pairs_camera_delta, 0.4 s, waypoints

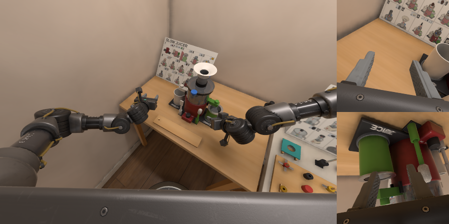R 242 31 652, -10 -19 98, -99 11 -8, 46. L -101 -93 719, 17 -49 86, 98 14 -11, 60. Base. Head 1 53. Camera 668, 0 -60 -80

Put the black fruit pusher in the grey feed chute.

R: position x=+160 y=-16 z=+0 rotation rx=-12.4 ry=+3.8 rz=+3.5 | L: position x=+2 y=+0 z=-1 rotation rx=+0.1 ry=-0.1 rz=+0.1 | base forward=+0 left=+0 turn_left=+0.0
